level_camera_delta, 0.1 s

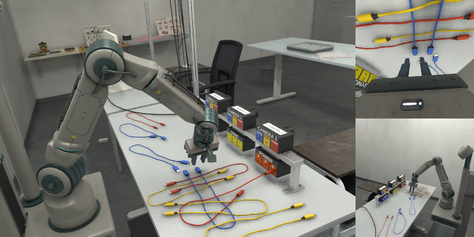R 26 558 879, -14 89 43, -94 0 -33, 27. Base. Camera 609, -4 40 92, 100 9 0

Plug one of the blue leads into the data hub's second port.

R499504501500501500500 B500500500
